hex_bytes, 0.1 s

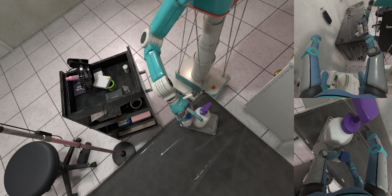R 61 742 213, 46 82 -34, -57 -2 -82, 20, tips 0 -16 122, 76 0 121, 0 18 122, -76 0 121. L 634 431 636, -43 41 -80, -90 -30 33, 126, tips 0 73 123, 73 0 123, 0 -73 123, -73 0 123. Camera 1677, -16 91 39, 98 18 0

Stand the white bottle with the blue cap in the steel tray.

800800800800800800D4980080080080080080080081B801800800800800800800800800800000800800800800800800800800800800800800
